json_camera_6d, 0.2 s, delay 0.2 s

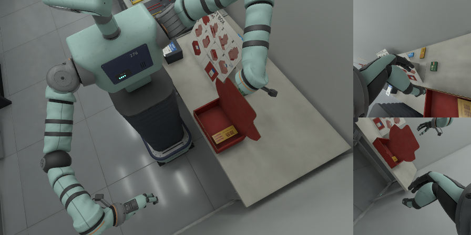R -100 304 679, 33 43 84, 84 -54 -6, 26, tips 13 20 104, 17 59 106, 3 59 105. L 276 -128 740, 10 38 92, -32 89 -34, 58, tips 13 -4 104, 18 -75 105, 3 -75 105. Base. Camera 1859, -11 -38 -92
{"right": {"position": [-0.100, 0.304, 0.679], "rotation": [-0.427, -0.724, 0.542, 0.841, -0.539, -0.057], "gripper": 0.026, "thumb": [0.013, 0.020, 0.104], "index": [0.017, 0.059, 0.106], "middle": [0.003, 0.059, 0.105]}, "left": {"position": [0.276, -0.128, 0.740], "rotation": [0.942, 0.257, -0.214, -0.318, 0.887, -0.336], "gripper": 0.058, "thumb": [0.013, -0.004, 0.104], "index": [0.018, -0.075, 0.105], "middle": [0.003, -0.075, 0.105]}, "base": [0.000, 0.000, 0.000]}

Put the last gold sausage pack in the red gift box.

{"right": {"position": [-0.107, 0.306, 0.679], "rotation": [-0.426, -0.724, 0.543, 0.840, -0.540, -0.061], "gripper": 0.026, "thumb": [0.013, 0.020, 0.105], "index": [0.017, 0.058, 0.105], "middle": [0.003, 0.058, 0.105]}, "left": {"position": [0.298, -0.144, 0.748], "rotation": [0.958, 0.206, -0.198, -0.265, 0.900, -0.345], "gripper": 0.064, "thumb": [0.013, 0.000, 0.104], "index": [0.018, -0.079, 0.105], "middle": [0.003, -0.079, 0.105]}, "base": [0.000, 0.000, 0.000]}
